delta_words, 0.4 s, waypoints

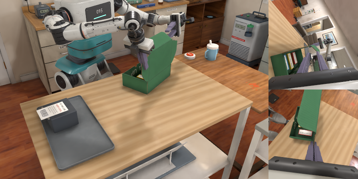R 43 519 1015, 21 93 32, 82 1 -58, 2. L 181 459 1282, -42 7 -90, -15 -99 -1, 30. Base. Camera 695, -1 54 84, 100 1 0

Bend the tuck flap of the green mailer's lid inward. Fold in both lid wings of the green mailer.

R right 0 tipaway 0 close 2 L right 29 up 17 away 10 tipaway 4 cw 23 tipright 33
